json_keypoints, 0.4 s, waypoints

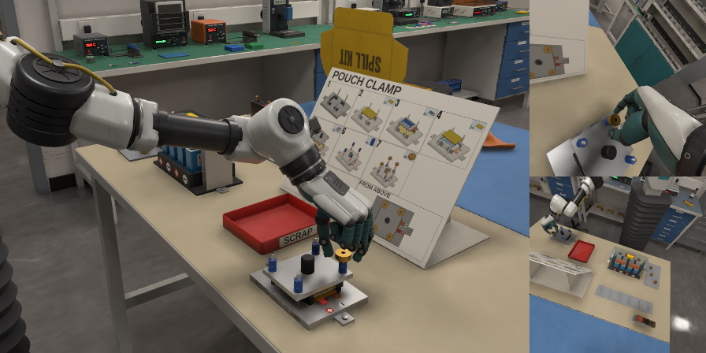R 276 -804 77, 0 0 -100, 12 -99 0, 17, tips 13 24 125, 18 68 126, 6 44 70, -10 41 62, -22 41 57. Base. Camera -400 -1069 514, 79 47 -40, 51 -86 -1
{"arm": {"points": [275.6, -804.1, 196.7, 273.8, -785.7, 76.7, 278.1, -822.8, 76.7], "thumb": [13.0, 23.8, 124.9], "index": [17.6, 68.2, 126.1], "middle": [6.4, 43.9, 70.0], "ring": [-9.8, 41.4, 62.0], "little": [-21.7, 40.9, 56.6]}, "base": [0.0, 0.0, 0.000]}

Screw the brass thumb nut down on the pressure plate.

{"arm": {"points": [275.9, -804.3, 196.5, 274.2, -794.0, 76.5, 276.9, -815.8, 76.6], "thumb": [0.9, 35.6, 124.1], "index": [29.1, 56.8, 124.7], "ring": [-9.8, 41.2, 61.5], "little": [-21.5, 40.9, 56.7]}, "base": [0.4, 0.4, 0.000]}
